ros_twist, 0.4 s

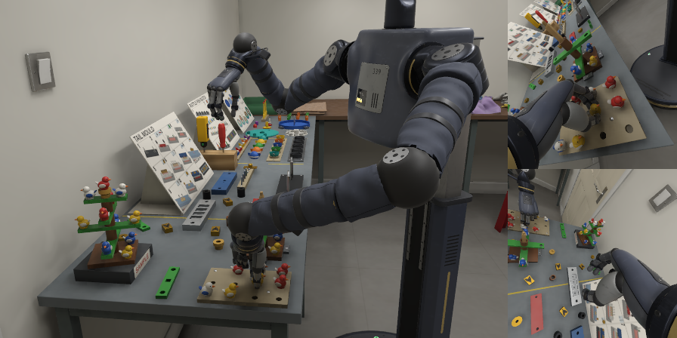R 420 -301 1132, 0 0 -100, 88 47 0, 38, tips 15 20 124, 24 73 125, 6 73 126, -10 41 66, -21 39 60. L 470 123 826, -1 1 -100, 28 96 0, 15, tips 15 -33 124, 24 -63 125, 7 -62 125, -10 -40 62, -21 -39 56. Base. Camera 717 947 1374, -28 -91 -31, -95 30 -3

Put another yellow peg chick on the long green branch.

right_twist: {linear: {x: 0.000, y: 0.000, z: 0.000}, angular: {x: 0.00, y: 0.00, z: 0.00}}
right_gripper: {position: 0.038}
right_thumb: {thumb_x: 0.000, thumb_y: 0.000, thumb_z: 0.000}
right_index: {index_x: 0.000, index_y: 0.000, index_z: 0.000}
right_middle: {middle_x: 0.000, middle_y: 0.000, middle_z: 0.000}
right_ring: {ring_x: 0.000, ring_y: 0.000, ring_z: 0.000}
right_little: {little_x: 0.000, little_y: 0.000, little_z: 0.000}
left_twist: {linear: {x: -0.001, y: 0.000, z: 0.014}, angular: {x: 0.00, y: 0.00, z: 0.00}}
left_gripper: {position: 0.000}
left_thumb: {thumb_x: 0.000, thumb_y: 0.000, thumb_z: 0.000}
left_index: {index_x: 0.000, index_y: 0.000, index_z: 0.000}
left_middle: {middle_x: 0.000, middle_y: 0.000, middle_z: 0.000}
left_ring: {ring_x: 0.000, ring_y: -0.003, ring_z: -0.008}
left_little: {little_x: -0.001, little_y: 0.001, little_z: -0.007}
cmd_vel: {linear: {x: 0.000, y: 0.000}, angular: {z: 0.000}}
